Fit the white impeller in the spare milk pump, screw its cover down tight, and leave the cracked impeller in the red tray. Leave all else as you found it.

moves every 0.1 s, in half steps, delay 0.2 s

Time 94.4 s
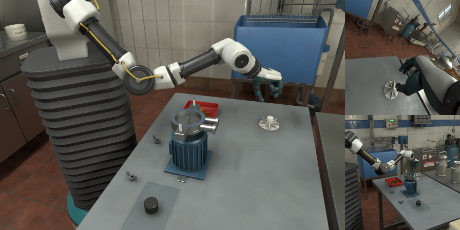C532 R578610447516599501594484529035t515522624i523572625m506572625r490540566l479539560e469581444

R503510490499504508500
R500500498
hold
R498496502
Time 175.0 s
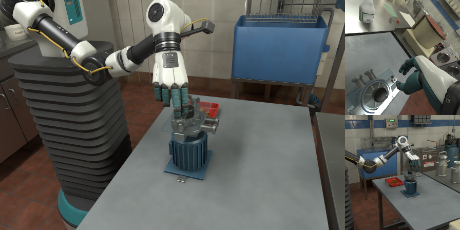C532 R497577384500600500512500401025t515527624i523568625m507568625r490540566l479539559e436571444

R497492504500436500500
R499490503500438500500m500503501
R499492503500438500500
R499492503502438499500
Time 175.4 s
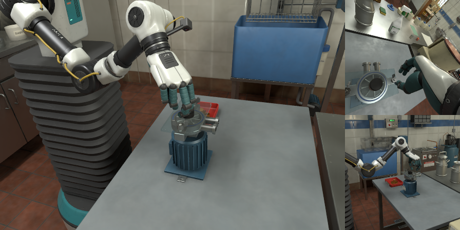C532 R497576384500600500556500417025t515527624i524568625m506568625r490540565l479539559e429575438

R497494504502438499500
R497498504500438500500
R499500503500436500500
R499500503502438499500
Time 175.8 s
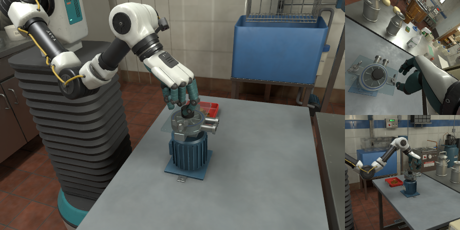C532 R497575384500600500588500452028t515525624i524568625m506569625r490540566l478539559e422575429

R499500503502438499500
R499500503500438500500
R499500503500438500500
R499502503502436499500
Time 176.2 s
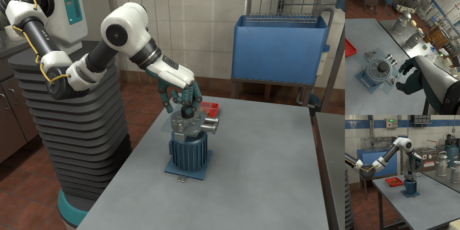C532 R497576384500600500600500498028t515525624i524568625m506569625r490540566l478539559e418570421

R499502503502438499500
R499500503499438498500
R499500503499438498500
R499502503500442500500
